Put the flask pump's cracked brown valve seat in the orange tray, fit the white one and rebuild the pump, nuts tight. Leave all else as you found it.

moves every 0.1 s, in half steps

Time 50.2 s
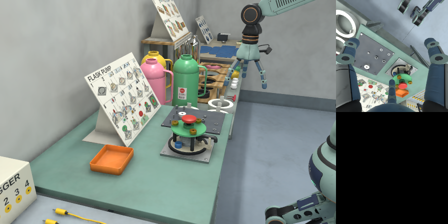C524 R577587521500600499480500402142t500418647i571541647m429541647e647496479

hold
B502502499
B506507497
B512514495
B517521492
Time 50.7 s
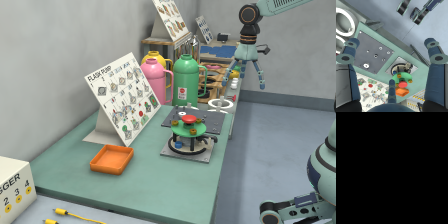C524 R573587518500600499479499402142t500418647i571541647m429541647e644496477

B522527490
B525530488
B527532487
B527533487
B527532488
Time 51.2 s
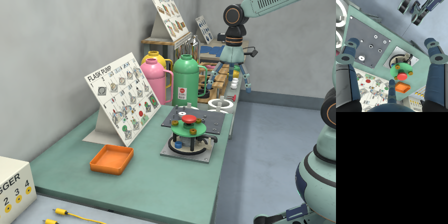C524 R558587508500600499475499403142t500418647i571541647m429541647e627496464

B525530488
B521525490
B516520492
B511513495
B505506497
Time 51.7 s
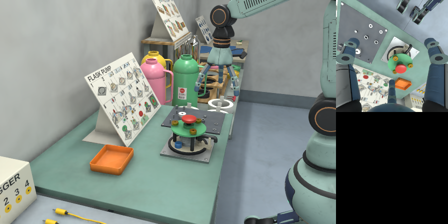C524 R547587502501600499472500404142t500418647i571541647m429541647e613496455

hold
hold
hold
hold
hold
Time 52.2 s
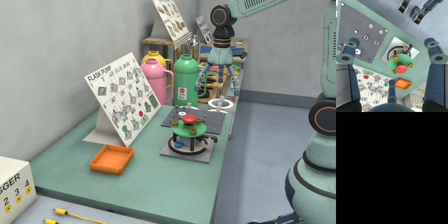C524 R547587502500600499472499404142t500418647i571541647m429541647e613496454

hold
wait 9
R481496487500510500500t500502500i498499500m502499500
R457494470500522500500t500512500i490494500m510494500
R436492457500534500500i490494500m510494500
R422492448500542500500t500510499i491495499m509495499
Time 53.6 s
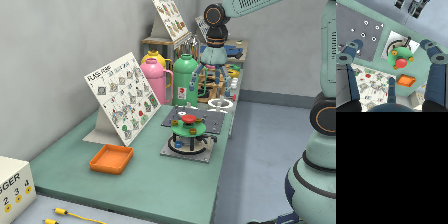C524 R539586497501600500458500409127t500428647i562536647m438536647e611496456

R415492442500544502500t500507499i491495499m509495499
R419494444500542502500t500506500i490495500m510495500
R434498455500536502500t500505500i489494500m511494500
R450500465498526502500t500506500i489494500m511494500
R473500483498514502500t500507500i490494500m510494500
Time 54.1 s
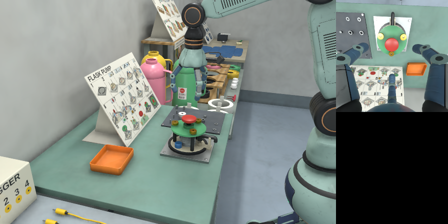C524 R521585484501600501430501428102t500437646i549529647m451529647e600499459

Rt500508500i490494499m510494499
Rt500509500i491495496m509495496
Rt500509500i496497499m504497499
Rt500509500i497498498m503498498
Rt500508498i499499500m501499500
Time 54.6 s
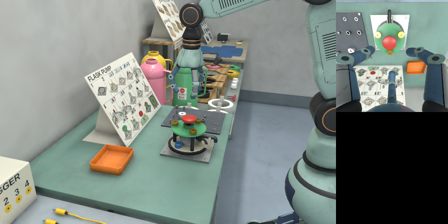C524 R519585483500600500427500431073t500452646i537521644m463521644e599499459

Rt500502500i494497498m506497498
Rt500503499i500500499m500500499
R500506500500508500500t500504500i498499500m502499500
R502520502500528500500t500508498i496497499m504497499
R502536504500552500500t500502498i501501500m499501500
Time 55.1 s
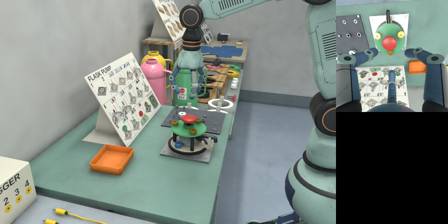C524 R519587483500600500421500438062t500459645i533519643m467519643e599499460

R502550504500570502500
R504560506500582502500
R506564506500586500500
R504558506500580500500
R502546504500566502500i501500500
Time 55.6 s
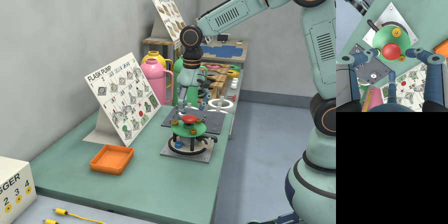C524 R520602484500600500400500507065t500459643i535521643m465521643e594501461

R502532502500546502500
R502514502500522500500
hold
R500500500
hold
R500506500
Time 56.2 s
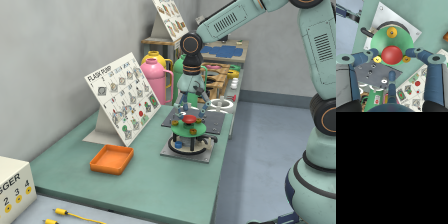C524 R520606485500600500404500528065t500459643i535520643m465521643e593502462

R500516500
R500524500
R500528500
R500530500
R502530500
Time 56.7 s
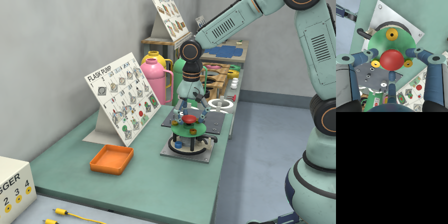C524 R520612485500600500404500528065t500459643i535520643m465521643e590503463

R502524500t500504496i497498496m503498496
R500516500t500502499i497498499m503498499
R498508500t500501499i498499498m501499498
R500506498t500503496i496498494m503498494
R500506500t500504494i497498494m503498494
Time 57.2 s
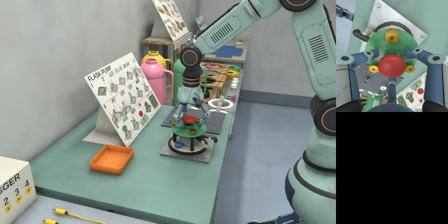C524 R520617485500600500404500528058t500462641i531518639m468518639e588504463

R500506500i497498494m503498494
R500504500t500508494i497498496m504498496
Ri496498498m504498498
Rt500501498i496498499m504498499
Rt500498500
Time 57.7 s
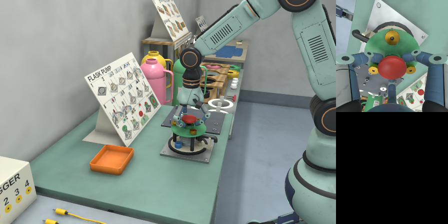C524 R520618485500600500404500528043t500471632i526515633m474515633e588504463

Rt500499500
Rt500503500
Rt500500501i498499499m502499499
Rt500502499i495497498m505497498
Rt500502500i499500500m501499500
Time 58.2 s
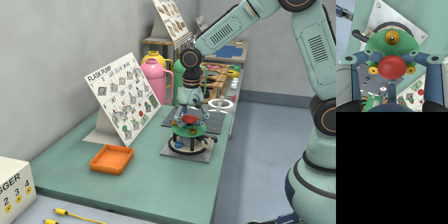C524 R520618485500600500404500528037t500471633i522513632m478513632e588504463

Rt500504498i498499499m502498499
Rt500506498i496498498m504497498
Ri495497498
Rm504498498
Rt500502500i497498499m504498499
Rt500502500i497498499
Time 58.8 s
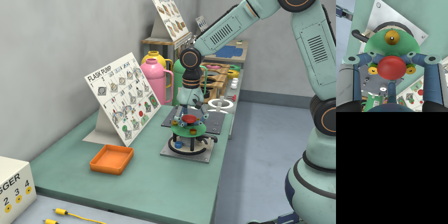C524 R520618485500600500404500528027t500477631i518511631m482510631e587504463

Rt500503500i497498499
R500498500500490500500i496498499m504498499
R500498500500466500500t500503500
R500500500500442500500i496498499m504498499
R500500500500430500500
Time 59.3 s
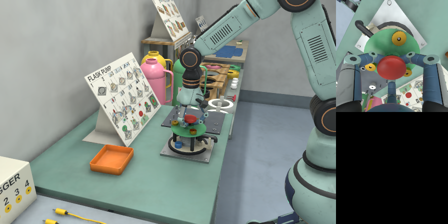C524 R520618485500600500400500498025t500479632i517510631m482510631e587504464

R500500500500426500500i498498499m503499499
R500498500500424500500t500501500i499499500m502500500
R502500500500426500500m501500500
R500500500500432500500i499500500
R500500500502448500500t500500499
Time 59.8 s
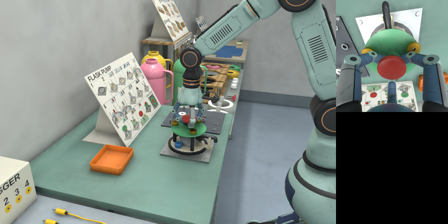C524 R520618485500600500423500436025t500479632i518511632m482510632e588504464

R500500500502472500500i500499500m500499500
hold
Rt500500501m500501500
Ri499500500
R500500500500500502500
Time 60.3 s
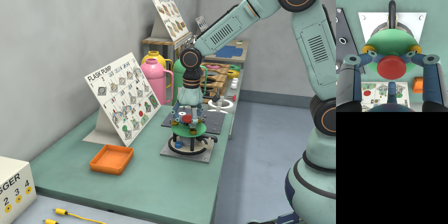C524 R520618485500600500428500431026t500478633i518510632m482511632e588504463

R500500500501500510500i500501500
R500500500505500516500m500499500
R500500500507500520500
R500502500505500520500i500499500m501499499
R500502500505500520500
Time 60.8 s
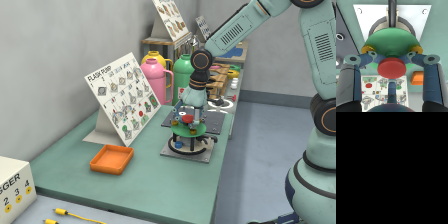C524 R520618485484599504429492430027t500479631i518511631m480512635e593502462

R498502500505500518500i500500501
R500502500505500516500t500500501i500500501
R500504500505502514500
R498504500503500514500
R498506500501500512500
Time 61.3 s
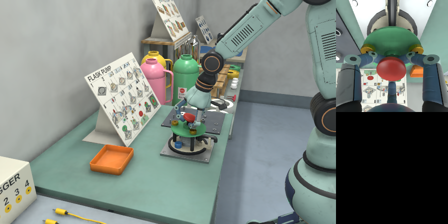C524 R520617485471595509430485430026t500479632i518510632m482511632e599499460

R498508500501500510500
R498508500502500508500
hold
hold
R496504500496500492500
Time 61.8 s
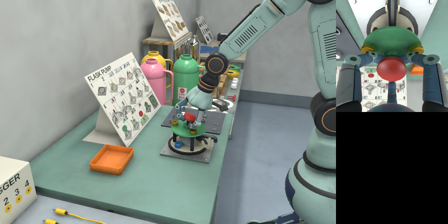C524 R520617485468594510430484430025t500479632i518510632m482511632e601499459

R496498500493500480500
R498492500491500476500
R500488500491500476500
R502486500491500476500
R500484500493500476500
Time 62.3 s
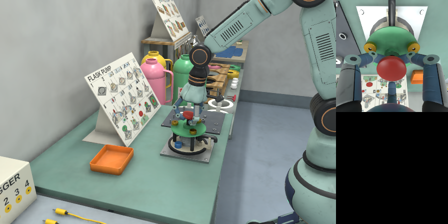C524 R520614485490599503428495431026t500479632i518510632m482511632e594501461

R500478500495500478500
R500468498495500484500
R501464486496504492500
R501466470498510498500
R503482446500516500500
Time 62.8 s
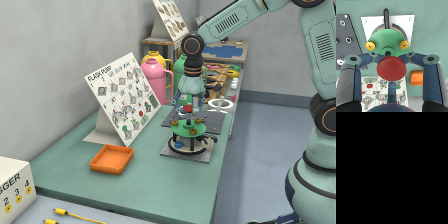C524 R521607482500600500425500433026t500479632i518510632m482511632e594501461

R504496428500520500500
R506504420500522500500
R506504416498524500500
R506504416498524500500
R504506416498526500500
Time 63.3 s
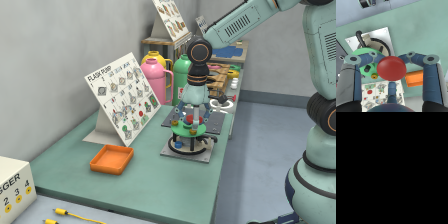C524 R523607458500600501412500453026t500479632i518510632m482511632e597500457

R504516420498524500500
R504528426498522500500
R503544442498516500500
R502556464498510502500
R501566482
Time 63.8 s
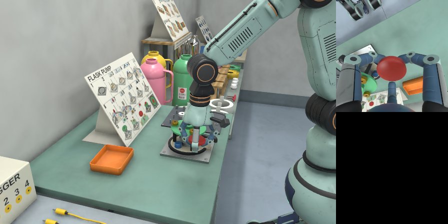C524 R523618443500600501405500467026t500479632i518510632m482511632e592501454

R502568494498502500500
R500570498
R500568500
R500562500
R500556500
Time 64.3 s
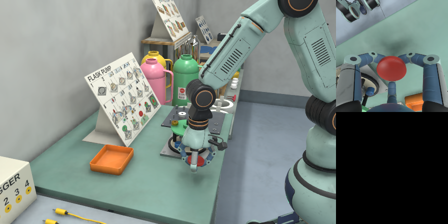C524 R524636442500600500405500468026t500479632i518510632m482511632e580507452

R502542500
R502530500
R500514500
hold
hold
hold
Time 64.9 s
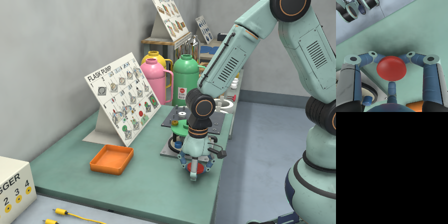C524 R524642442500600500405500468026t500479632i518510632m482511632e576510452

Ri501500500
Rt500498500i502501500m498501500
Rt500497500i503502500m497501500
Rt500497500i503502500m497502500
Rt500498500
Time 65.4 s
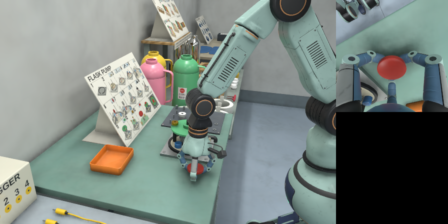C524 R524642442500600500405500468031t500476632i520512632m480512632e576510452

hold
Rt500496500i503502500m497502500
hold
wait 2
Rt500497500i503502500m497501500
hold
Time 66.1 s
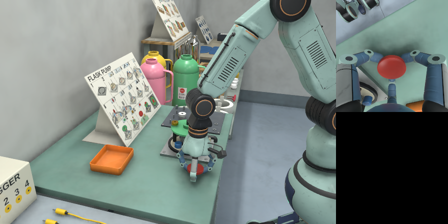C524 R524642442500600500405500468041t500471632i525514632m476514632e576510452

hold
Ri501500500m499501500
Rt500497502i503501502m497502502
R500498500
R500494500t500495506i505503506m495503506
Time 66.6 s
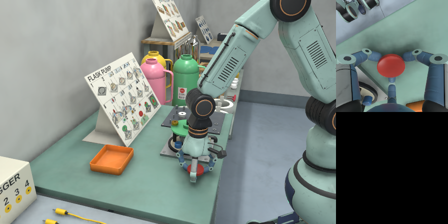C524 R524642442500600500405500468048t500468633i528516633m472516633e576510452

R500492500t500497504
R500492500t500495506i505503507m495503507
R500490500i503502504
R500490500t500494506i504503506m496503506
R500492500i503502504m497502504
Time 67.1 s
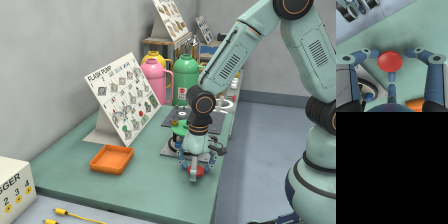C524 R524639442500600500405500468065t500460642i535521643m465521643e577509452

R500492500t500495504i505502504m495502504
R500494500t500496502
R500484504i502501501m498501501
R500462508
R499442512
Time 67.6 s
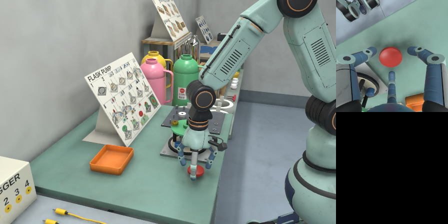C524 R524636443500600500405500468076t500454646i540523646m460523647e581507453

R499430516
R499424518
R499422516
R499426516
R499438514
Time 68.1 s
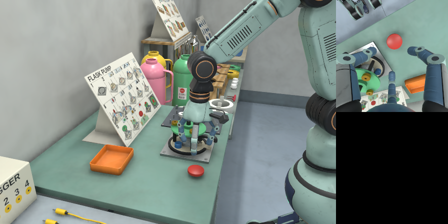C524 R523616447499600500405499468076t500454646i540523646m460523647e594501455

R500458510
R498480504
hold
hold
hold
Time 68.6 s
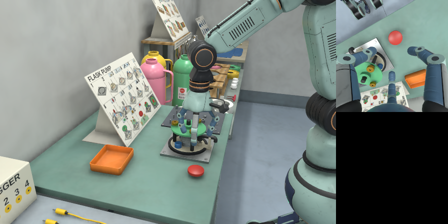C524 R523608448500600500405500468076t500454646i540523646m460523647e597500455

Rt500498501i501501501m499501501
Rt500489502i509505502m491505502
Rt500480503i520512502m480512502
Rt500470500i526515500m474515500
Rt500478499i522513498m478513498
Rt500485497
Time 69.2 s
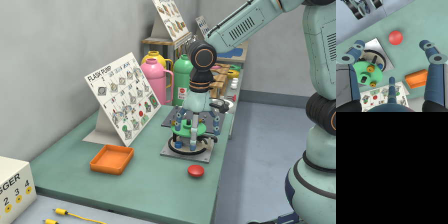C524 R523608448500600500405500468136t500424648i566538648m434538648e597500455

hold
hold
hold
hold
R500482504500516500500
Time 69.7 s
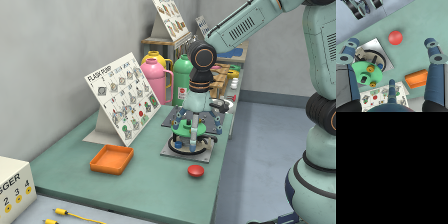C524 R523608448500600500405500468142t500418646i571541647m429541647e597500455

R500466510500536500500t500506501i495497500m505497500
R501468516500564500500t500513501i490494500m510494500
R501480520500588500500t500512500
R501492524500598500500t500509499i491495499m508495499
R501498526500602500500t500505499i491495499m508495499
